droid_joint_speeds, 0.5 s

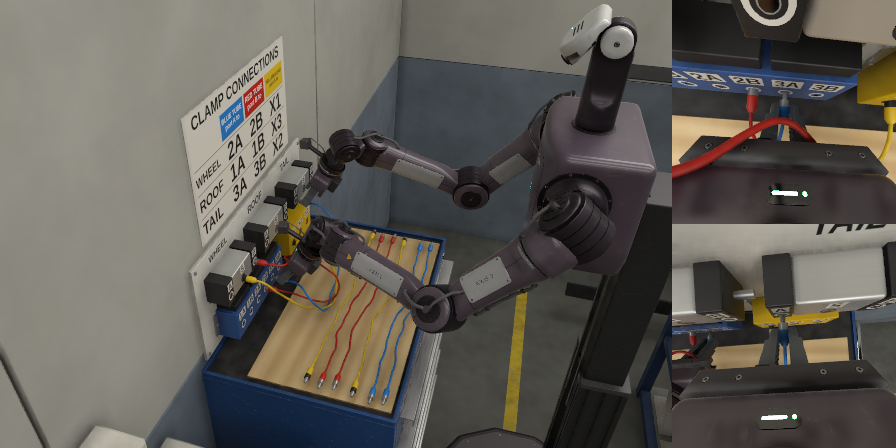R joints 37 2 -11 79 -28 -85 40, 694 -134 204, 50 -1 -86, -2 -100 0, 12. L joints 41 8 -41 64 -22 -61 60, 698 53 83, 57 -1 -82, -1 -100 0, 13. Torso joints 946. Base. Camera 233 1131 1085, 23 -78 -58, -96 -29 0

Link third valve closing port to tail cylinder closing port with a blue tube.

[0.08, 0.02, -0.05, -0.13, 0.04, 0.08, 0.00, 1.00, 0.07, -0.04, -0.02, -0.14, 0.03, 0.07, -0.04, 1.00, 0.000, 0.000, 0.000, 0.000]
